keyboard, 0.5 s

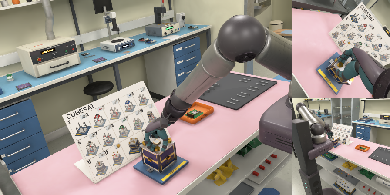R -40 598 861, 2 100 0, -90 2 44, 28, tips 15 25 124, 24 68 125, 6 68 125, -10 40 66, -21 40 59. Base. Camera 1585, -6 41 91, 99 14 0

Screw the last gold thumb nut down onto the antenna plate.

> a1 w2 q60
